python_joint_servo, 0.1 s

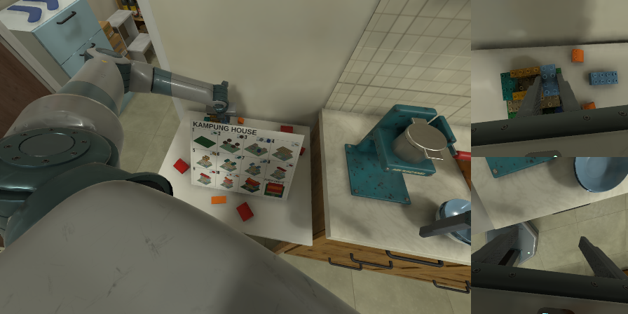R joints 122 64 -136 130 89 -69 61, 443 -359 311, 0 0 -100, 0 -100 0, 128. L joints 63 57 -97 93 45 -57 86, 632 459 76, 35 20 -92, 50 -87 0, 31. Torso joints 830. Base. Head 34 58. Camera 112 39 800, 43 30 -85, 56 -83 0
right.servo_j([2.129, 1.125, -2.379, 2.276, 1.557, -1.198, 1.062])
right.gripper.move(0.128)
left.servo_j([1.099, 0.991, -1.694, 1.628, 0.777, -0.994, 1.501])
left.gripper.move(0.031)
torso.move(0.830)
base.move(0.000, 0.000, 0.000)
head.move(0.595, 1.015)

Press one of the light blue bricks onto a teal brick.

left.servo_j([1.100, 0.990, -1.694, 1.623, 0.791, -0.988, 1.490])
left.gripper.move(0.021)
base.move(0.000, 0.000, 0.001)
